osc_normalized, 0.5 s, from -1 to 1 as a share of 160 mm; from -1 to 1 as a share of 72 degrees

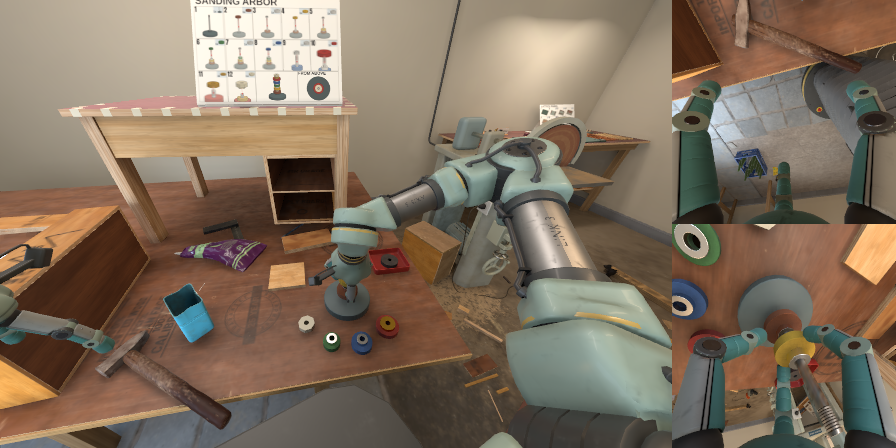R 456 -237 859, 31 -14 -94, 86 -37 34, 48, tips 0 -30 146, 29 16 147, -29 16 147. L 398 269 986, 0 0 -100, 0 -100 0, 142, tips 0 82 147, 71 -41 147, -71 -41 147. Base. Head -25 33. Camera 105 -37 1300, 76 -35 -55, -42 -91 0

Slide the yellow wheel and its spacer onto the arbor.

[0.002, 0.005, -0.048, 0.000, 0.000, 0.000, 0.09, 0.000, -0.113, 0.001, 0.118, 0.078, 0.016, -0.130, 0.079, 0.023, 0.000, 0.000, 0.000, 0.000, 0.000, 0.000, -1.00, 0.000, 0.000, 0.000, 0.000, 0.000, 0.000, 0.000, 0.000, 0.000, 0.000, 0.000, 0.000, 0.000, 0.000]
